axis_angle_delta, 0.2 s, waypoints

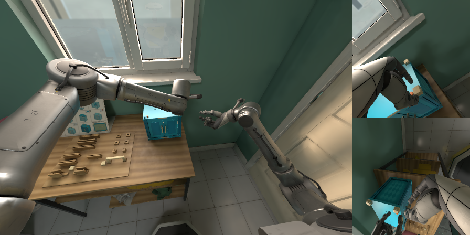R 614 -215 255, 56 83 -3, -2 -3 -100, 7, tips 16 33 134, 17 68 136, 7 47 80, -11 43 71. L 686 -97 247, 3 1 -100, -100 -2 -3, 19, tips 15 -26 134, 17 -76 136, 7 -46 78, -11 -43 69. Base. Head -7 42. Camera 139 -12 695, 73 -9 -68, -12 -99 0

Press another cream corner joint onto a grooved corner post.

right position: 0.0 0.0 0.0; gripper: 0.8; thumb: 0.0 0.0 0.0; index: 0.0 0.1 0.0; middle: 0.0 0.0 0.0; ring: 0.0 0.0 0.0
left position: -1.1 3.4 1.9; rotation: 0.98 0.19 0.11 0.1; gripper: 1.9; thumb: 0.0 0.0 0.0; index: 0.0 0.0 0.0; middle: 0.0 0.0 0.2; ring: 0.0 0.0 0.1
base: 0.0 0.0 0.0
